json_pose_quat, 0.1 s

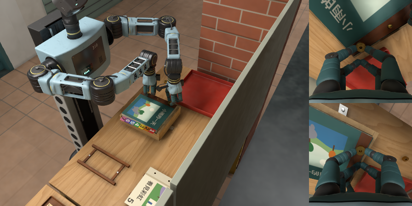R 348 146 90, 0 -1 -100, -41 91 -1, 14, tips 19 -15 130, 19 16 130, -19 5 127, -19 -5 127. L 482 154 90, 0 0 -100, -80 60 0, 14, tips 18 15 130, 19 -14 130, -19 -5 127, -19 5 127. Base. Camera 954 -671 1048, -41 57 -71, 84 54 -5
{"right": {"position": [0.348, 0.146, 0.090], "rotation": [0.000, 0.210, -0.978, 0.003], "gripper": 0.014, "thumb": [0.019, -0.015, 0.130], "index": [0.019, 0.016, 0.130], "middle": [-0.019, 0.005, 0.127], "ring": [-0.019, -0.005, 0.127]}, "left": {"position": [0.482, 0.154, 0.090], "rotation": [0.000, -0.448, 0.894, -0.001], "gripper": 0.014, "thumb": [0.018, 0.015, 0.130], "index": [0.019, -0.014, 0.130], "middle": [-0.019, -0.005, 0.127], "ring": [-0.019, 0.005, 0.127]}, "base": [0.000, 0.000, 0.000]}

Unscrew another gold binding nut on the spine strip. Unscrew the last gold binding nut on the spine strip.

{"right": {"position": [0.340, 0.154, 0.090], "rotation": [0.001, 0.485, -0.875, -0.001], "gripper": 0.000, "thumb": [0.019, 0.003, 0.122], "index": [0.019, -0.011, 0.117], "middle": [-0.019, -0.011, 0.117], "ring": [-0.019, 0.011, 0.117]}, "left": {"position": [0.471, 0.156, 0.091], "rotation": [0.000, -0.688, 0.726, -0.002], "gripper": 0.000, "thumb": [0.018, -0.001, 0.123], "index": [0.019, 0.012, 0.116], "middle": [-0.019, 0.012, 0.117], "ring": [-0.019, -0.011, 0.117]}}
